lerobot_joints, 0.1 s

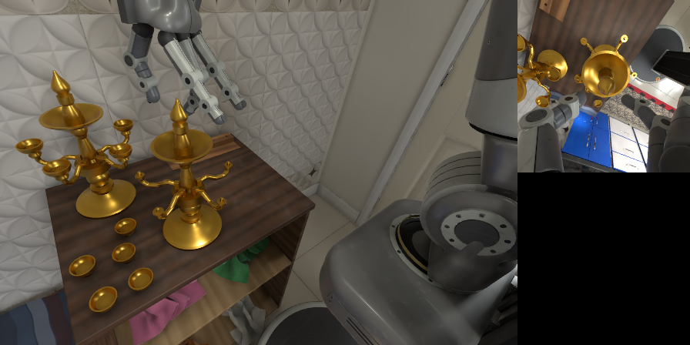R joints -18 11 14 94 -28 89 158, 491 254 376, -1 2 -100, -88 -47 0, 58, tips 0 -41 176, 30 123 158, 0 40 178, -30 121 160. Torso joints 736. Base. Camera 57 399 571, 59 -50 -63, -59 -80 8
{"j1.pos": -17.5, "j2.pos": 11.0, "j3.pos": 14.5, "j4.pos": 94.2, "j5.pos": -28.2, "j6.pos": 89.3, "j7.pos": 157.9, "grip.pos": 38, "thumb_x.pos": 0.0, "thumb_y.pos": -41.4, "thumb_z.pos": 176.0, "index_x.pos": 30.3, "index_y.pos": 123.2, "index_z.pos": 158.4, "middle_x.pos": 0.0, "middle_y.pos": 39.8, "middle_z.pos": 178.3, "ring_x.pos": -30.3, "ring_y.pos": 121.2, "ring_z.pos": 160.2, "t1.pos": 736.2, "forward.pos": 0.0, "left.pos": 0.0, "turn_left.pos": 0.0}

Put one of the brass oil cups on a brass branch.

{"j1.pos": -19.9, "j2.pos": 14.7, "j3.pos": 16.8, "j4.pos": 87.8, "j5.pos": -29.7, "j6.pos": 93.9, "j7.pos": 150.3, "grip.pos": 39, "thumb_x.pos": 0.0, "thumb_y.pos": -42.9, "thumb_z.pos": 176.0, "index_x.pos": 30.3, "index_y.pos": 125.3, "index_z.pos": 156.3, "middle_x.pos": 0.0, "middle_y.pos": 40.8, "middle_z.pos": 178.4, "ring_x.pos": -30.3, "ring_y.pos": 125.6, "ring_z.pos": 155.9, "t1.pos": 736.1, "forward.pos": 0.0, "left.pos": 0.0, "turn_left.pos": 0.0}
